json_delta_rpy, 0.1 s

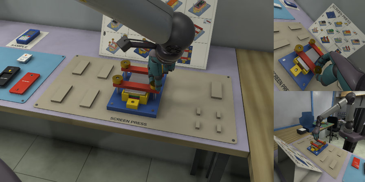R 565 33 77, 0 0 -100, 70 72 0, 21, tips 9 28 123, 24 64 125, 6 64 125, -10 41 58, -21 41 53. Camera 105 -317 503, 58 53 -62, 68 -73 2

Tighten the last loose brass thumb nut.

{"arm": {"position": {"x": 0.0, "y": 0.4, "z": -0.1}, "rotation": {"roll": 0.2, "pitch": -0.4, "yaw": -8.1}, "grip": 0.06, "thumb": {"thumb_x": 1.5, "thumb_y": 1.2, "thumb_z": -1.2}, "ring": {"ring_x": -1.0, "ring_y": 0.7, "ring_z": -1.4}, "little": {"little_x": -0.3, "little_y": 0.8, "little_z": -1.9}}}
